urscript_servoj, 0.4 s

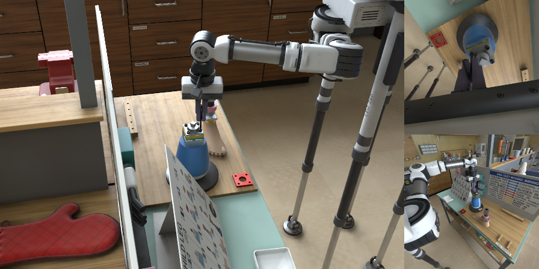R joints -73 109 88 95 -110 -90 -102, 719 207 1061, 0 -1 -100, 98 -18 0, 4. Torso joints 667. Base. Camera 989 1281 1865, -20 -76 -62, -97 23 3
servoj([-1.2750, 1.9084, 1.5280, 1.6530, -1.9163, -1.5788, -1.7781])
rq_move(245)
set_torso([0.667])
set_base([0.000, 0.000, 0.0000])

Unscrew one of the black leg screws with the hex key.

servoj([-1.2754, 1.9166, 1.5329, 1.6528, -1.9242, -1.5748, -2.7399])
rq_move(254)
